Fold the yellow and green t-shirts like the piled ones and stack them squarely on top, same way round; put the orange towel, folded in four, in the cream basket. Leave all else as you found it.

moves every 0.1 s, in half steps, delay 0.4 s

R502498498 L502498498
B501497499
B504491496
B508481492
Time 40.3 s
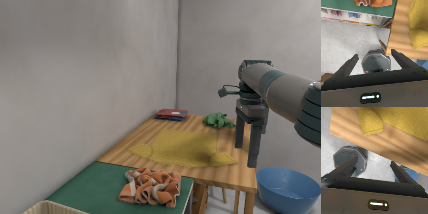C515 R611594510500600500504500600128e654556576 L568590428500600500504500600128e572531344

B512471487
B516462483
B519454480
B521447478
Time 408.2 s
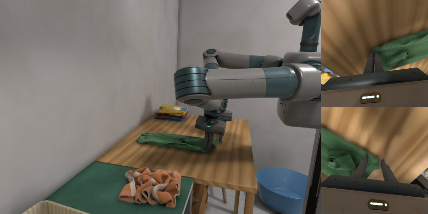C515 R574628551493600500599507508050e581521625 L560626523504594535411487544004e524532428

R492502499
hold
hold
R498502500500500502490
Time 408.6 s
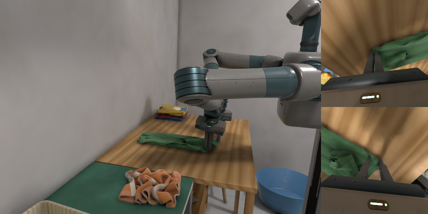C515 R574628551492600500599508508034e581521625 L560626523504594535411487544004e524532428

R492502499500500502490
R488502499500500504490
R490502499500500502490
R494502500500500502495
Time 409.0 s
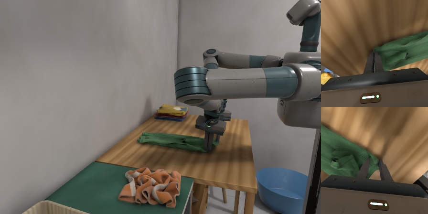C515 R573628550492600500599508508034e581521625 L560626523504594535411487544004e524532428

R498502500500500500504
hold
R500502500
hold
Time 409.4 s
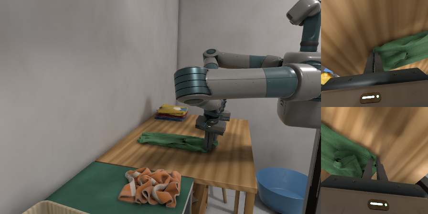C515 R571627550490599499599510508014e581521625 L560626523504594535411487544004e524532428

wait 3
R498502500500500500491
R492502499500500500491
R492504499500500500495
R494502500
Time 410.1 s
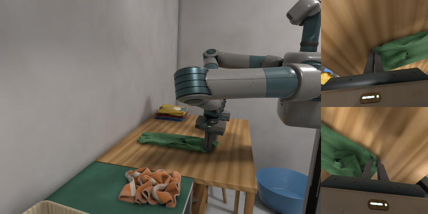C515 R571627550490599499599510508018e581521625 L560626523504594535411487544004e524532428

hold
hold
hold
R498490502498502500490 L500486500
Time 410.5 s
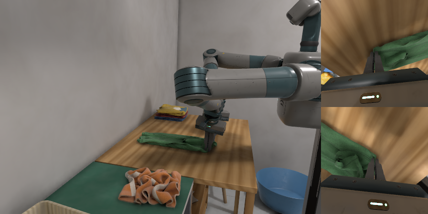C515 R570627550490599499599510508004e581521625 L560626523504594535411487544004e524532428

R494474502494506498500 L496472500496498502500e499470510
R486452505490508497500 L488450503494494502500e499450512
R477436506488510499500 L479436508492494501490e500432520
R467428512486512501500 L469430512490492501500
R457430515486512503500 L457432515490494501500
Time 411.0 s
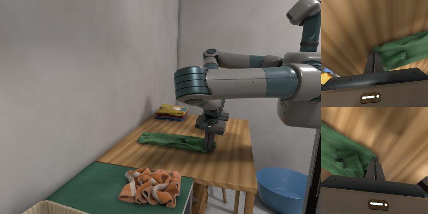C515 R569627550490599499599510507004e581521626 L560625523504594535411487544004e524532428

R444436518488512503500 L447438516490494501500
R438444521488510503500 L438442519492494501500
R432450521488510503500e530480524 L434450519492494501500
R430456523488510503500 L432456521494494502500
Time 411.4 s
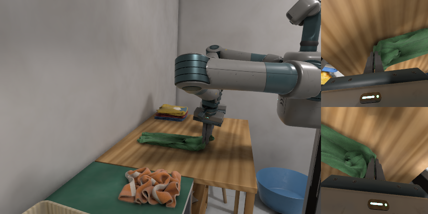C515 R565617551490599493599510501004e586515630 L556616524502595531410488542004e524522430

R428460523490510501500 L428462523494494502500e503472518
R426464524490508501500 L428466523494494502500e502476522
R422470524492508501500 L424472522496494502500e500486520
R422476526494508502500 L422476522496494502500e498496520
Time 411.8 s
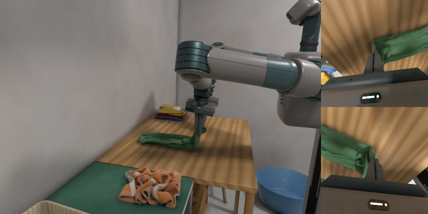C515 R555608555488598486599511495004e593510636 L546607527501597526409490539004e525513432

R420482526496510502500 L420482524498494500500e497506516
R420486526498510500500 L420488524e496510522
R420490526500510500500 L420492524500496500500e496510522
R422492524500508500500 L422492524500496500500
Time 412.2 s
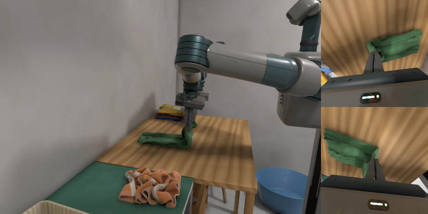C515 R543603559488597481599511489004e595509638 L534602531500597523408491537004e526509435

R432494521500506500500 L432494521502496500500
R446496518500506500500 L447496516502496500500
R467496510 L469498510
L486498503500498502500
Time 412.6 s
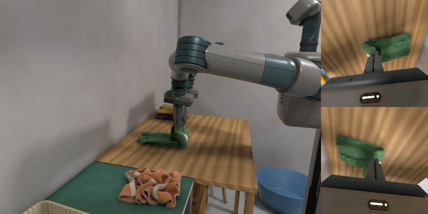C515 R530601563487597481598510484004e593510637 L521600535500598522407492535004e525510438

hold
R500498500
hold
hold
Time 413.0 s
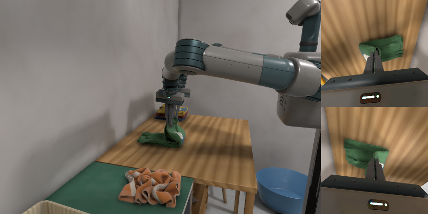C515 R521601566487597481598509482004e590512634 L512600537500597522406492533004e525512440

hold
hold
L500496498
hold
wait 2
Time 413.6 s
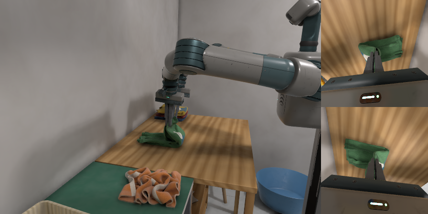C515 R521601566487597481598510481004e590512634 L512600537499598522406492533004e525511441

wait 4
R490498503 L490500501
R477500508500502500500 L475502506500498498500
R457502513498504500500 L457506513
R442508518498506500500 L440510520500496498500
R432512521498508500500 L432514523
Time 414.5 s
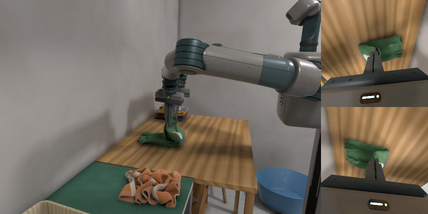C515 R521601566487597481598510481004e590512634 L512599537499598522406492533004e525511441

R428514523500510500500e465524465 L428518525500494500500
R428518523500510500500e465526463 L428524523500494500500
R428524523500510500500e461532459 L428526521500494500500
R432530521500510500500 L430534519500494500500
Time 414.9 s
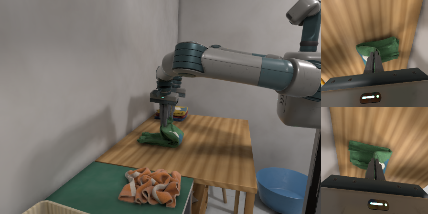C515 R515601568487597480598509480004e588514632 L506601539500598522406493532004e524514443

R434538521500510500500 L434538519500494500500
R438544519500510500500 L440546518500494500500
R444550518498512500500 L444552518502494502500
R453558516498512500500 L453560514502492502500
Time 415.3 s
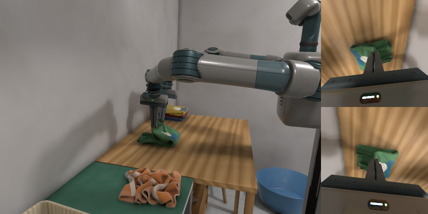C515 R502605572487597480596508474004e583518627 L492605543501598522405494529004e523519450

R463564513500512500500 L463564511
R475560508500512500500 L475560506500494500500
R486548505500510500500 L486548503500494500500
R494530502 L494530502
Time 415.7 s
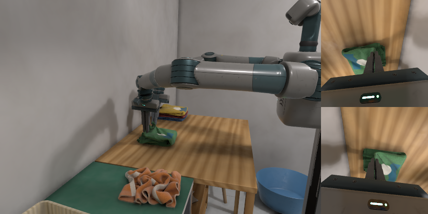C515 R492612575487597480595506469004e578525621 L483613546501598522404495526004e523526458

hold
hold
hold
hold
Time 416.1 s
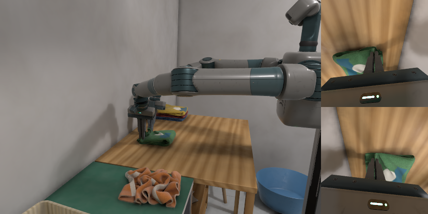C515 R487622576487597480593505463004e575532617 L478622547500598522403495523004e524534463

R490490503503502508524 L490488503501500508524
R477478506507502517500 L477476506505500518500
R471466508508502521500 L471464508506498523500
R475458506507502519500 L475458506506498521500
R486452503505502512500 L486454503e500470496
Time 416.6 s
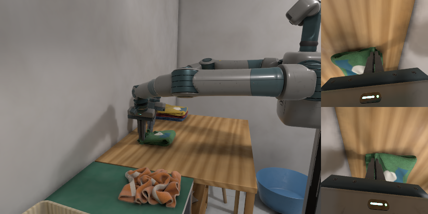C515 R487623576486597480593506463004e574534616 L478623548500597522403495523004e524535463

R498448502e506468504 L496448500501500508500
R504444500e506468504 L504444498502500504500
R510446499500500502500e508466507 L510446497
R510460499e506478504 L510462495
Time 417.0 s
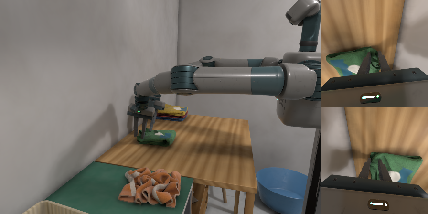C515 R483619577477596484591515462028e575530618 L474619549490596525404485522028e524532461

Re502490500 L506478496
hold
hold
hold
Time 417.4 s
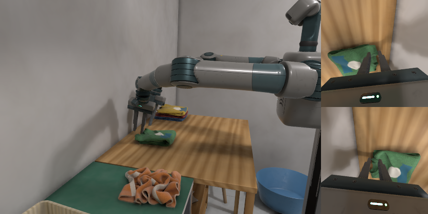C515 R483611578474596485591519462028e577524619 L474611549487596526404481521028e524525459

hold
hold
R502498498
R502496496
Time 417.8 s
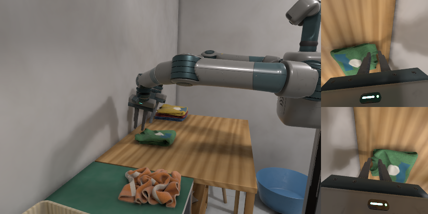C515 R483609578474595485591519462028e577522620 L474609549487596526404481521028e524523458

L504496498
hold
hold
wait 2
R514490495500498500532 L514490495498500498532
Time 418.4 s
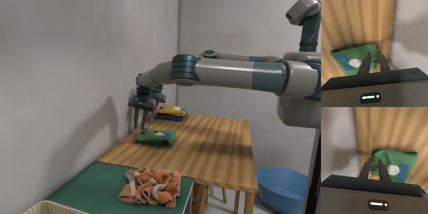C515 R483608578474595485591519462028e577522620 L474609549487596526404481521028e524523458

R531480492500498498500 L529480490498502498500
R553468486500494496500 L552468482496504496500
R574460482500492494500 L570460475496504494500
R588462475503490492500 L585462470494504494500
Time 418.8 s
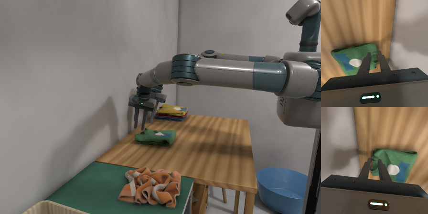C515 R483608577474595485591519462028e577522620 L474608549487596526404481521028e524523458

R596470473503490492500 L593470467494504494500
R598482471503490492500 L597480465494506494500
R598492471501490492500 L597492463494506494500
R599502469501490492500 L597500465494506494500
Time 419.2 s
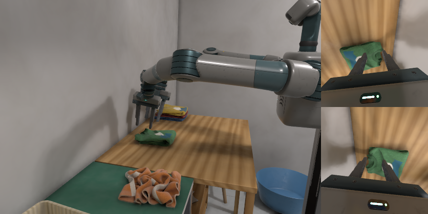C515 R491604575476596485592517465060e580518624 L482604546489596524404484523060e524519454

R597508469502490494500 L597508467494506496500
R584512472502490496500e517490515 L584510472e502490480
R568510479 L566512477496504498500e501494486
R543508487 L541508485e500498494
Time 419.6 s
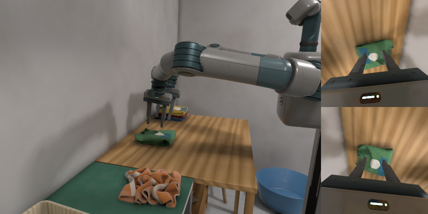C515 R507601571481597485594514470060e586513629 L497601541493597522404487526060e524514447

R523504492500498498500 Le500502498
L508500497500500498500
hold
hold
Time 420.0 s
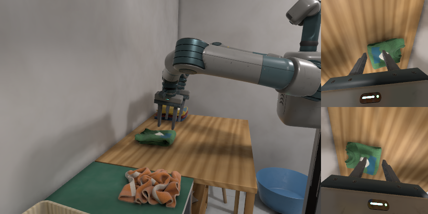C515 R519603567483597485596513475060e589510633 L510603536494598520405489529060e525511442

hold
R500510500 L502510500
R498526502500498500500 L502526502
R498548502502498500500 L502548504500500502500
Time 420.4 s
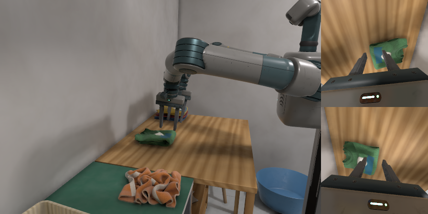C515 R521604566484598485596512475060e590510633 L511603536495598519405490529060e525511442

R496562504502496500500 L504564506500498502500
R496572504504496502500 L503574508
R496574506504496502500 L503574508500498502500e494542528
R496564504 L504566506
R496550504 L504550504
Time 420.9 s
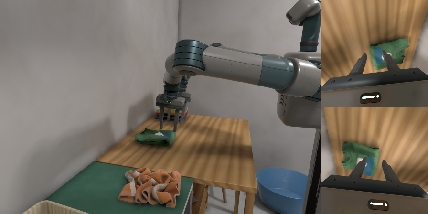C515 R521607567484598485596512476060e589512633 L511607536495598520405490529060e524513443

R498530502 L504532502
R500516500
R502504500500498500500 L502504500
hold
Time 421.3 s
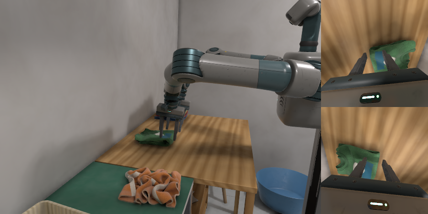C515 R520619567484598487597513478060e586519632 L511618538494598519405489528060e523519446

hold
hold
hold
R502500498
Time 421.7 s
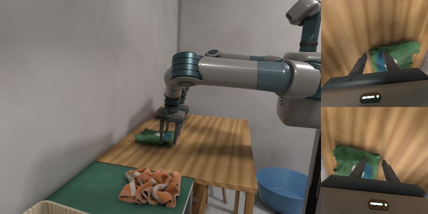C515 R519623568483598487597513479060e586522631 L512623538494598519405489528060e523522447

L502502500
R500502498 L502504500
R500502498 L502506500
R500502498 L502506500
R502502498 L500506500
R502502498
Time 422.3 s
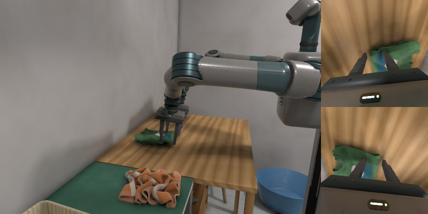C515 R519623568484598487597513479060e586522631 L512623538494598519405489528060e523522447

R500504498
R500504498
R500504498 L502500500
L502502500
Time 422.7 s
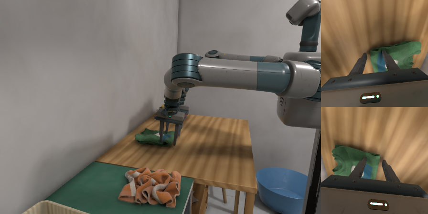C515 R519624568484598486597513479060e586522631 L512624538494598520405489528060e523523447

L502504500
R502502498 L502504500
L502504500
R500502498
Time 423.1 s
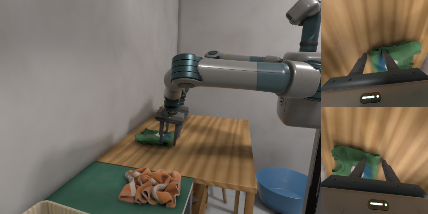C515 R519625567484598486597513479060e585523631 L511624538494598520405489528060e523523447

R500502498 L502502500
R500502498 L502502500
hold
R502502500
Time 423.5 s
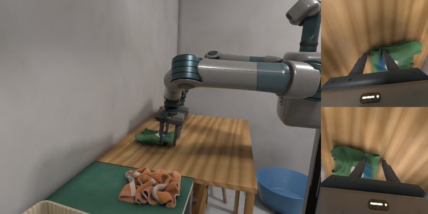C515 R519625567484598486597513479060e585523631 L511625539494598520405489528060e523524447

R502500500 L502500498
hold
hold
hold
R502500498 L500502500
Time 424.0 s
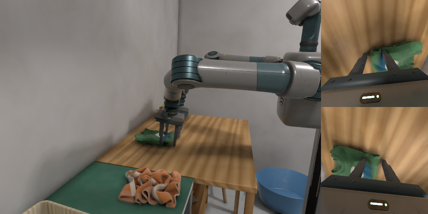C515 R519626567483598486597513479060e585524631 L511626539494598520405489528060e523524448

R500502498
R500504498
L502502500
L502502500
R502502500 L502504500
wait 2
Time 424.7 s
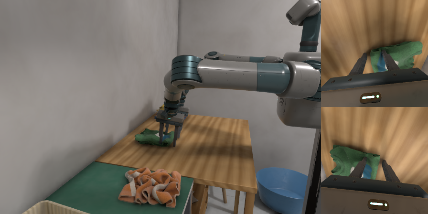C515 R518626567483598486597513479060e585524631 L511626539494598520405489528060e523524448

R498502500504502500482 L498502500498498502482
R490502501504502504500 L490502501500498506500
R486502503 L486502503
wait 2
R498500500502500500500
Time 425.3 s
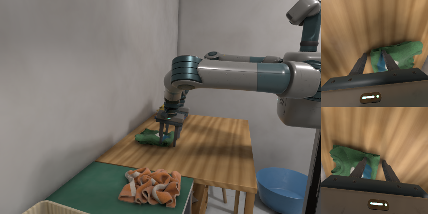C515 R518626567483598486597514479045e585524631 L511626539494598520405488528058e523525448

hold
hold
R498502500502500500490 L500502500498500502490
R492502501502502502490 L492502501498498504490
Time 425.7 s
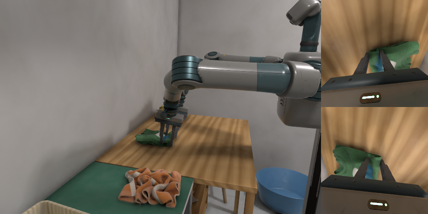C515 R517626568481597487596516479042e585525630 L509626539492597521405486527042e523525448

R488502503504502504490 L486504503500498506490
R488502503504502504490 L488502503498498506490
L492504501498500506490
hold
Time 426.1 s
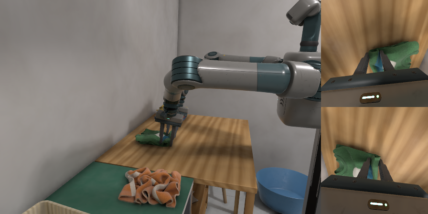C515 R516626568481597487596516479032e585525630 L509626539492597521405486527033e523525448

hold
hold
R500502500502500498503
L500504498496498500503
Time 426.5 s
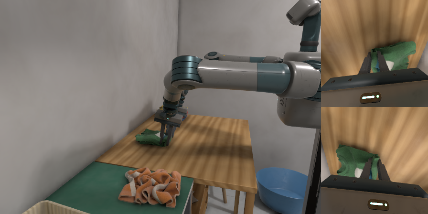C515 R514626568478597487596519478022e585525630 L507626540489597522405483527023e523525448

R502502500502502498497
hold
L502502498496500502497
hold
R502502500
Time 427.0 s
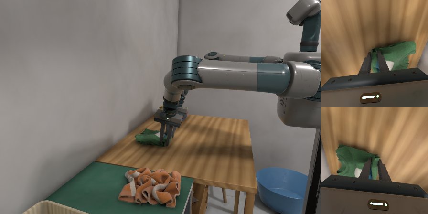C515 R514626568478597487596519479025e585525630 L507626540489597522405483527026e523525448

hold
R502502500502500498503
R500502500502500498490 L498504498498500502490
R494504502502500498490 L492504499498500502490
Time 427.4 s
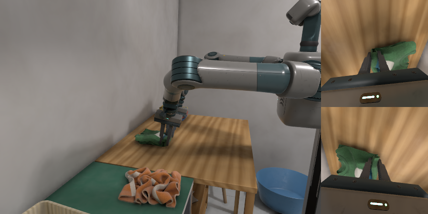C515 R514626568478597487596519478023e585525630 L507626540489597522405483527024e523525448

R492504503504502498493 L490506499496500500492
R492504501502502498492 L490504499496500500492
R496504502502502498493 L494506500496498502495
R500504502502500498495 L496506500496498502495
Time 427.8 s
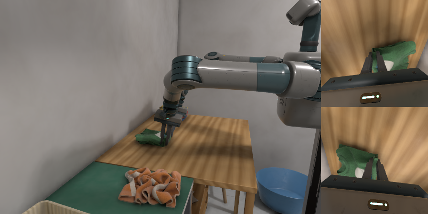C515 R514626568478597487596519479015e585525631 L507626540489597522405483527015e523525448

R502504500502500498495 L500506498496498502495
R502504500502500498495 L500506498
hold
hold
